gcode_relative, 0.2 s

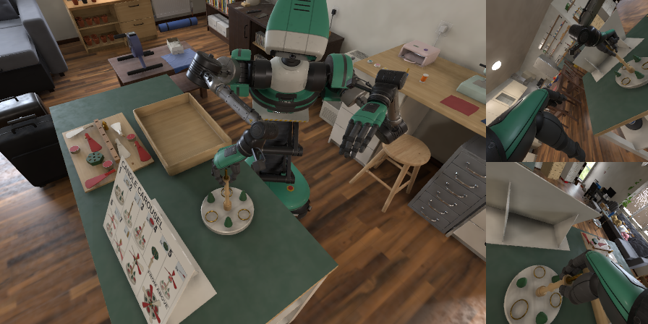R 605 -217 187, 0 -1 -100, 7 -100 1, 6, tips 14 34 125, 24 56 125, 6 55 125, -10 42 56, -22 41 51. L 557 149 309, 42 -6 -90, -65 67 -35, 96, tips 15 12 123, 21 -106 124, 4 -106 125, -13 -107 122, -28 -104 102. Base. Camera 1109 -154 834, -67 -2 -74, -5 100 2

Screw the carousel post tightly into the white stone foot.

T1 G91 G1 X0.0 Y0.0 Z0.0 A0.0 B0.0 C-0.2 S7.9
T1 M100 (thumb) -0.5 -4.0 0.7
T1 M100 (index) 0.5 2.0 0.5
T1 M100 (middle) 0.4 3.0 0.8
